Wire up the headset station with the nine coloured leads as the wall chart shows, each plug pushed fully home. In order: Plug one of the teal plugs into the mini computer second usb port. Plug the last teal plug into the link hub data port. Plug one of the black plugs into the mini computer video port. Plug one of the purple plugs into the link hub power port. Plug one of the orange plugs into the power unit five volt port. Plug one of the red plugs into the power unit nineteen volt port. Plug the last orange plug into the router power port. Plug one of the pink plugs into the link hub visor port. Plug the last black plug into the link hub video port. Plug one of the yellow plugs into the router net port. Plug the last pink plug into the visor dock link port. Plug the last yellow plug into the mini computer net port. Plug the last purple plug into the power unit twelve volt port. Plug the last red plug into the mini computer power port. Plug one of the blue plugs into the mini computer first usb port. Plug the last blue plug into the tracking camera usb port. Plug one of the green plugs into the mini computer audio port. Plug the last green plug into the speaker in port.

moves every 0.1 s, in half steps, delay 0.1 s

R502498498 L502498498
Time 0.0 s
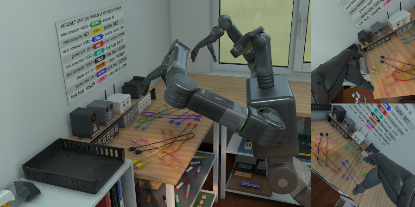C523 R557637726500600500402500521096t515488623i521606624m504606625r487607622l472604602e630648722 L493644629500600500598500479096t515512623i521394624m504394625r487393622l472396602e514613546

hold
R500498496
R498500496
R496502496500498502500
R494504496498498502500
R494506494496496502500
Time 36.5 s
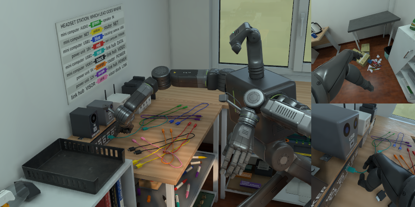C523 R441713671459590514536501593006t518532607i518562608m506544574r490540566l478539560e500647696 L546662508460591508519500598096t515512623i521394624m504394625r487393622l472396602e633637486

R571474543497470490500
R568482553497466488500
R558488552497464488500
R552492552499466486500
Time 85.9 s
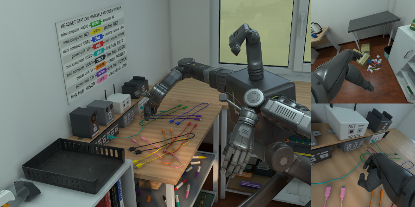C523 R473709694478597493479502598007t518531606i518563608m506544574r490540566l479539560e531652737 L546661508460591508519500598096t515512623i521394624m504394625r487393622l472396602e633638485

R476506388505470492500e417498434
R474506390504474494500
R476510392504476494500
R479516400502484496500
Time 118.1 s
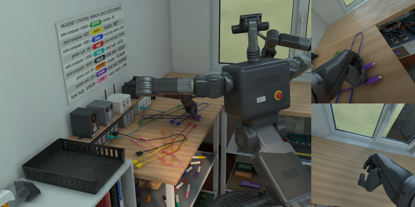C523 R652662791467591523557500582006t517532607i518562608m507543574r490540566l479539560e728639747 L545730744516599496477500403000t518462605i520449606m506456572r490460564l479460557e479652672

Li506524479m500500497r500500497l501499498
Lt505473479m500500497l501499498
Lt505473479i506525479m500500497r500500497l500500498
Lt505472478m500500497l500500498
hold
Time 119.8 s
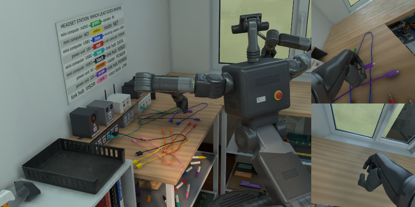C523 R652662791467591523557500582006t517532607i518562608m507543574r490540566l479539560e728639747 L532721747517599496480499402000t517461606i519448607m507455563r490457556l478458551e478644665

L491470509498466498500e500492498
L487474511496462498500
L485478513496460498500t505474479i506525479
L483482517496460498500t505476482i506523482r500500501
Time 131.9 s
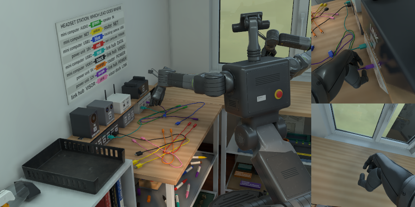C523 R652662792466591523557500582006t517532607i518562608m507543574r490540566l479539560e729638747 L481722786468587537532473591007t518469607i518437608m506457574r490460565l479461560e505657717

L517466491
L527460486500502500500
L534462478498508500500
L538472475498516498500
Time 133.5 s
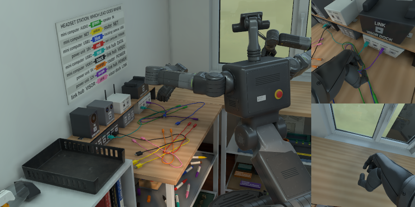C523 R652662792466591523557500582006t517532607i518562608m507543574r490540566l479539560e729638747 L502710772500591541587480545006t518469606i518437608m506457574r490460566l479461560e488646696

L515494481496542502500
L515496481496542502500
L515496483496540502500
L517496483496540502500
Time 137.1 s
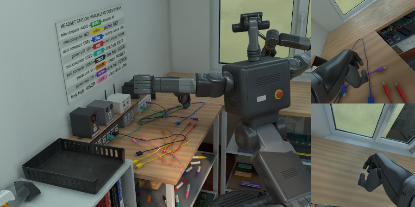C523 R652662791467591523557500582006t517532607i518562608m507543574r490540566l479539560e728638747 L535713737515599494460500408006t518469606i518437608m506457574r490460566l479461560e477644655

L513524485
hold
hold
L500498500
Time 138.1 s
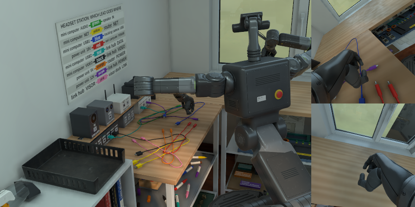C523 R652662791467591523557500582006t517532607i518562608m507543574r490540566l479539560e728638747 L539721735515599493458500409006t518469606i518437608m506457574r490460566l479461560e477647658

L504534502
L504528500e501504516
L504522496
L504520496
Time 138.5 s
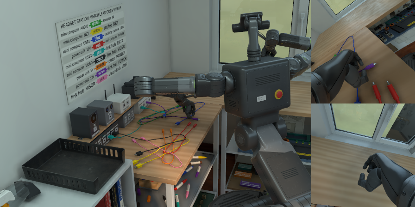C523 R652662791467591523557500582006t517532607i518562608m507543574r490540566l479539560e729638747 L540728736515599492456500410006t518469606i518437608m506457574r490460566l479461560e478648662

L502518496
L500512498
L500508498
L500506498
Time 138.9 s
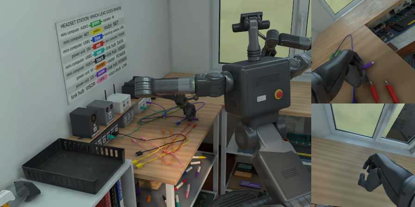C523 R652662791467591523557500582006t517532607i518562608m507543574r490540566l479539560e729638747 L540730735515599492456500410006t518469606i518438608m506457574r490460566l479461560e478649662

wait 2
L500500498t500500501
L500498498t500498501i500502501
Lt500496501i500504501
L500498498t500495500i500505500
Li501505500
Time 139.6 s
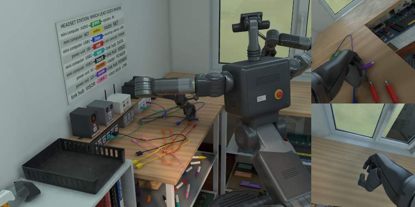C523 R652662791467591523557500582006t517532607i518562608m507543574r490540566l479539560e729638747 L540730735515599492456500410003t517466607i518440608m506457574r490460566l479461560e478649662

Li501505500
Lt500499500i501505500
Lt500503500i500501500
Lt502491494i502510493m500500499r500500499l500500498
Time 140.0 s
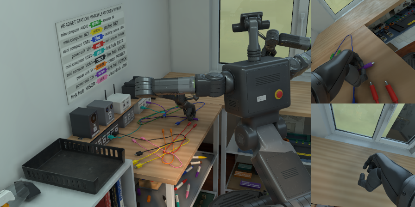C523 R652662791467591523557500582006t517532607i518562608m507543574r490540566l479539560e729638747 L540730735515599492456500410000t517464607i519445608m506457574r490460566l479461560e478649662

Lt503480486i504519485m500500497r500500497
Lt503476483i504521483l500500497
Lt503480488i503518487m500500497r500500497
Lm500500497r500500497l501500497
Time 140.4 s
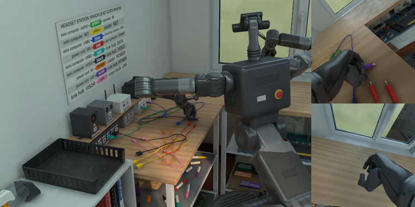C523 R652662791467591523557500582006t517532607i518562608m507543574r490540566l479539560e729638747 L540730735515599492456500410000t517462604i520448606m506457572r490460563l479460558e478649662

Lt504480488i504519487m500500497r500500497
Lt504479486i504520486m500500497r500500497l501499498
Lt505478486i505521485m500500497r500500497l500500498
Lt505477484i505521483m500500497l500500498
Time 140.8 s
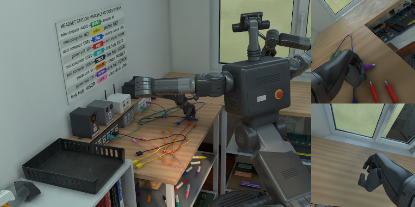C523 R652662791467591523557500582006t517532607i518562608m507543574r490540566l479539560e729638747 L540730735515599492456500410000t516462605i519448607m506456568r491460560l479460555e478649662

L500496500t505476483i505522482m500500497r499499498l500500498
L500494500t505475482m500500497l500499498
L498494494i505523481m500499498
L495496488t506474481i506523480r500499499
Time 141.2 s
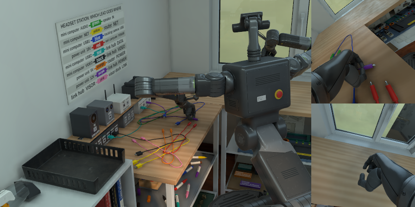C523 R652662791467591523557500582006t517532607i518562608m507543574r490540566l479539560e729638747 L540730735515599492456500410000t516462605i519448607m506456564r490460557l479460553e478649662

L491498481t507474480i506524480m500499499r500499499l500499499
L490498479
L491500481t507473479i506524479r500498499
L497502490i506525478
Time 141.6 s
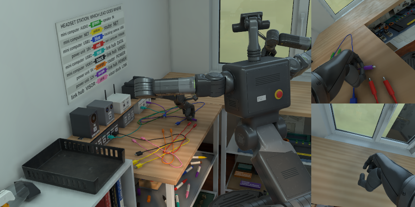C523 R652662791467591523557500582006t517532607i518562608m507543574r490540566l479539560e729638747 L539729732515599492456500410000t515461605i519449607m506455563r490459556l478459551e477649658

L498504496t507475481i506522481m500500501r500499500
Lt505486491i502511491m500501505r500501502l501501503
L500500500t504501499i500495499m500501509r500502505l501503505
Lt503507502i498490501m500501506r500502509l500502505
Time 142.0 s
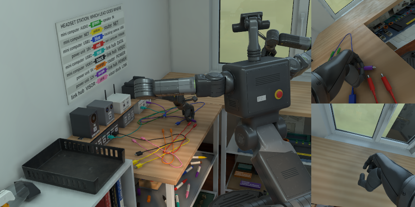C523 R652662791467591523557500582006t517532607i518562608m507543574r490540566l479539560e729638747 L538730731515599492456500410000t514461605i520448607m506456566r490458557l479459553e477649657

Lt504508502i498489501m500500506l500501503
Lt502508502i498491501m500500504l500500502
Lt500503500i499497500m500500502r500500502
Li500501500m500500502l500500502
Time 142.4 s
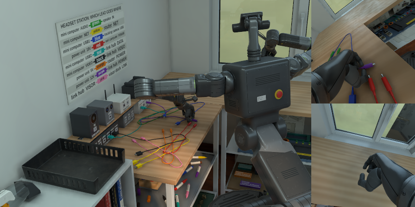C523 R652662791467591523557500582006t517532607i518562608m507543574r490540566l479539560e729638747 L538730731515599492456500410006t518468607i518437608m506457573r490460565l478461557e477649657

hold
Lt500499500l500500502
Ll501500501
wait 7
L500498500500506500500
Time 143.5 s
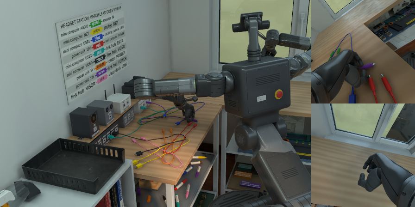C523 R652662791467591523557500582006t517532607i518562608m507543574r490540566l479539560e729638747 L538730731515599492456500410006t518468607i518438608m506457574r490460566l479461559e477649657

L502500500500512500500e501488516
L514500503500516498500e503456544
L508500501502514500500e511416567
L496498500500508502500e514420557
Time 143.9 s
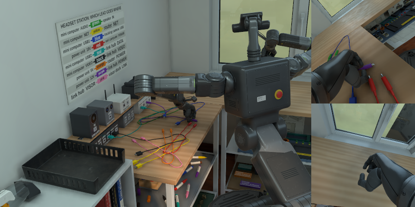C523 R652662791467591523557500582006t517532607i518562608m507543574r490540566l479539560e729638747 L540730731515598491448500415006t518468606i518438608m506457574r490460566l479461559e478641664

Le510454529
L496500498
hold
hold
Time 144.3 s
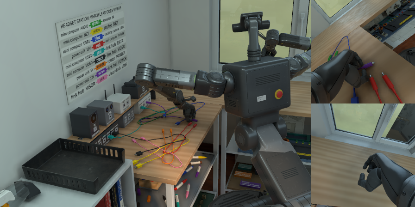C523 R652662791467591523557500582006t517532607i518562608m507543574r490540566l479539560e728638747 L539730731514599491447499415006t518468606i518438608m506457574r490460566l479461559e479635668

hold
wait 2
Lt499496500i500504500
Li501505500
Lt500496500
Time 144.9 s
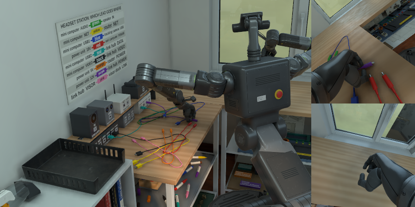C523 R652662791467591523557500582006t517532607i518562608m507543574r490540566l479539560e729638747 L539730731514599491447499415002t517466607i518440608m506457574r490460566l479461559e479635668

Li500505500
Li500505500
Lt500499500i500505500
Lt500500498i500503498
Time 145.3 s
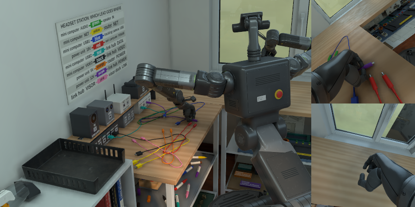C523 R652662791467591523557500582006t517532607i518562608m507543574r490540566l479539560e729638747 L539730731514599491447499415000t518464607i519445608m507457574r490460566l479461559e479635668

Lt502487492i503512491m500500498r500500498l500500499
Lt504476483i506522482m500500497r500500497l500500497
Lt504473480i506525479m500500497
Lt503476483i505522482
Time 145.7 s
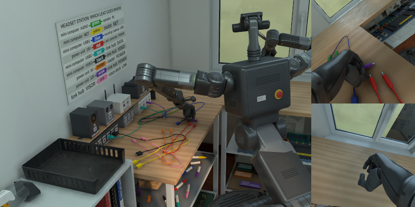C523 R652662791467591523557500582006t517532607i518562608m507543574r490540566l479539560e729638747 L539730731514599491447499415000t518461604i519448606m507457572r490460564l479461557e479636668

Lt502487492i503511492m499500500r499500500l501500501
Lt500503500i499494499m500500502r500500502l500500502
Lt500512502i498485502m500500502r500500502
Lt500513502i498484501m500500502r500500502l500500502
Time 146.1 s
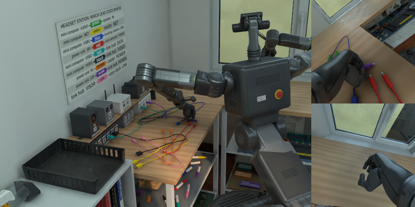C523 R652662791467591523557500582006t517532607i518562608m507543574r490540566l479539560e729638747 L539730731514599491447499415000t517464605i519442606m506457573r490460565l479461558e479636668

Lt500512503i498488502
Lt500504500i499497500m500500501
hold
L500494498
L502482498502500500500i500501500
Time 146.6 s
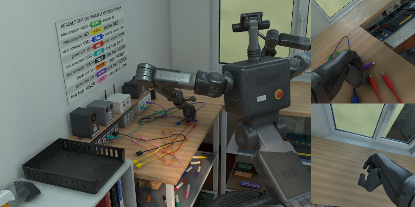C523 R652662791467591523557500582006t517532607i518562608m507543574r490540566l479539560e729638747 L539730731514599491447499415015t517474606i517432608m506457574r490460566l479461559e479635668

L502474500
hold
hold
L500498498
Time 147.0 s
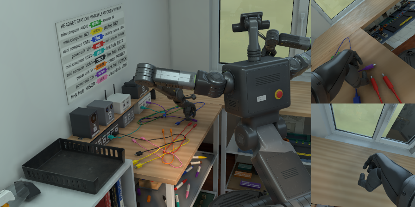C523 R652662791467591523557500582006t517532607i518562608m507543574r490540566l479539560e729638747 L539727731514599491447500415015t517474606i517432608m506457574r490460566l479461559e479634666

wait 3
L500498500500500502500t500496500i500504500
Lt500495500i500505500
L502498500
Li500504500
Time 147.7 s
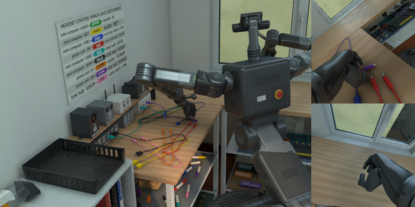C523 R652662791467591523557500582006t517532607i518562608m507543574r490540566l479539560e729638747 L539727731513599491447499415011t517472606i517435608m506457574r490460566l479461559e479634666

Lt500498500
Li500502500
Lt500500499i500502499
Lt501500500i500502500
Lt500496500i500505500
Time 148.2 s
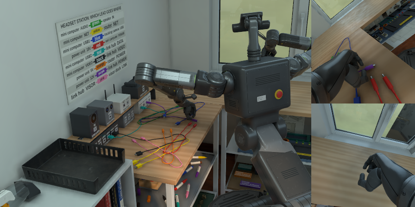C523 R652662791467591523557500582006t517532607i518562608m507543574r490540566l479539560e729638747 L539727731513599491447499415005t517469606i518440607m506457574r490460566l479461559e479634666

hold
Lt500496500i501505500
Lt500497500i501505500
Li501505500
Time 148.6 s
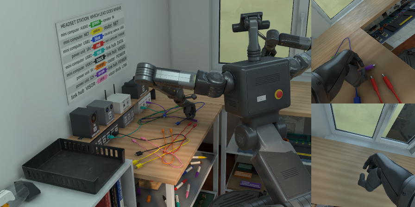C523 R652662791467591523557500582006t517532607i518562608m507543574r490540566l479539560e729638747 L539727731513599491447499415000t517464606i519445608m506457574r490460566l479461559e479634666

Lt500498500i500504500
Lt500497500
Lt500505500i499490500
Lt500511500i498484499
hold
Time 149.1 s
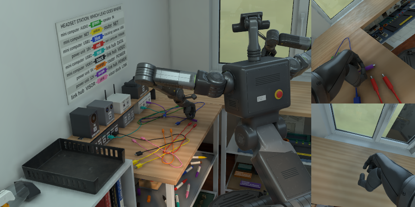C523 R652662791467591523557500582006t517532607i518562608m507543574r490540566l479539560e729638747 L539727731513599491447499415000t517464606i519444608m507457574r490460566l479461559e479634666

hold
Li500498500
hold
L500492500
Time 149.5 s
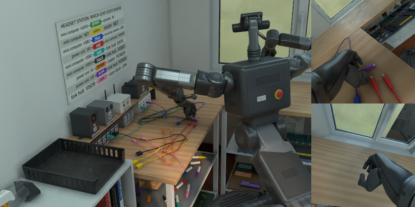C523 R652662791467591523557500582006t517532607i518562608m507543574r490540566l479539560e729638747 L539727731513599491447499415013t518473606i517433607m506457574r490460566l479461559e479634666

L502478500
L502474500
hold
hold
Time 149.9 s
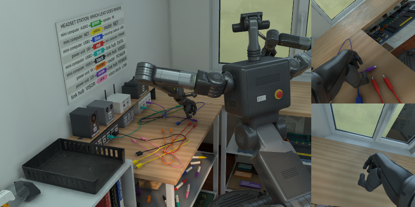C523 R652662791467591523557500582006t517532607i518562608m507543574r490540566l479539560e729638747 L540723732513599491447499415013t518473606i518433607m506457574r490460566l479461559e479633665

hold
L500502500500502500500t500497500i500502500
L502502500t500496500i500504500
Lt500497499i500502499
L500500498t501489495i502510495m500500498r500500498l500500498
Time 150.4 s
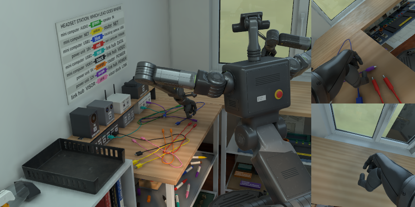C523 R652662791467591523557500582006t517532607i518562608m507543574r490540566l479539560e729638747 L540724732513599491447499415011t518471606i518434607m506457574r490460566l479461559e480632666

Lt500499500i500502500m499500500r500500501l500500501
Lt500494498i501508498m500500499r500500499l500500499
Lt499505503i499497503m500500501r500500501l500500501
Lt500499502i500503502
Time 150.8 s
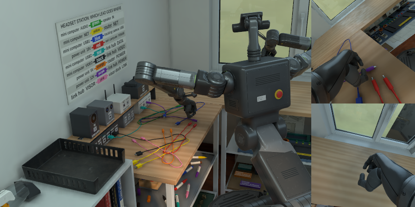C523 R652662791467591523557500582006t517532607i518562608m507543574r490540566l479539560e729638747 L540724732513599491447499416001t518465604i519441605m506457573r490460565l478461559e479632666

Lt500499502i500502502
hold
Lt500497500i501505500
Lt500496500i501505500
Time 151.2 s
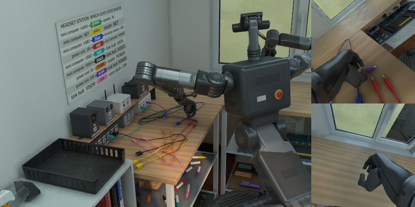C523 R652662791467591523557500582006t517532607i518562608m507543574r490540566l479539560e729638747 L540724732513599491447499416000t518464607i519443608m506457574r490460566l478461559e479632666

hold
Li500503500
Lt500496500i500502500
Lt500505500i499492500
Lt500510499i498487499
